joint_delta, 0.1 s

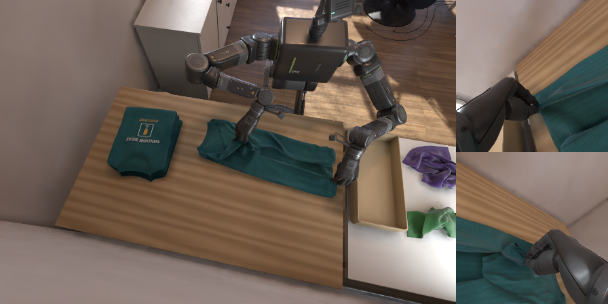R joints 112 55 -110 138 46 -100 115, 434 -252 99, 17 -11 -98, 83 -53 20, 0, tips 15 39 124, 21 52 126, 4 48 126, -13 47 121, -28 48 110. L joints 58 39 -47 108 36 -77 39, 573 163 62, 15 -3 -99, -97 19 -15, 0, tips 15 -40 125, 21 -53 127, 2 -50 127, -12 -47 122, -28 -49 110. Torso joints 210. Base. Camera 926 -271 1070, -40 -5 -92, -10 99 -1

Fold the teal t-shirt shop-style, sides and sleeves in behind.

R490488480516481481544501t504536481i497479490m502488494r500500500l500500500 L488506499512489507507500t506460479i498523489m504514492r500500500l500500500 B500500500
